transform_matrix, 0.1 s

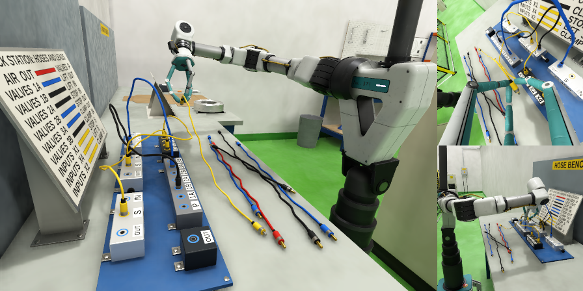R 549 -316 207, 8 65 -76, 40 -72 -57, 7, tips 0 -7 197, 13 9 200, -6 0 196. Base. Camera 682 523 354, -29 -89 -35, -96 29 6
matrix: 0.913 0.399 0.083 0.549 0.256 -0.720 0.645 -0.316 0.317 -0.568 -0.760 0.207; gripper: 0.007; thumb: 0.000 -0.007 0.197; index: 0.013 0.009 0.200; middle: -0.006 0.000 0.196
base: 0.000 0.000 0.000

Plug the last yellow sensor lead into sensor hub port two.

matrix: 0.898 0.424 0.113 0.581 0.140 -0.520 0.842 -0.302 0.416 -0.741 -0.527 0.175; gripper: 0.003; thumb: 0.000 0.004 0.193; index: -0.008 -0.006 0.190; middle: 0.008 -0.004 0.191
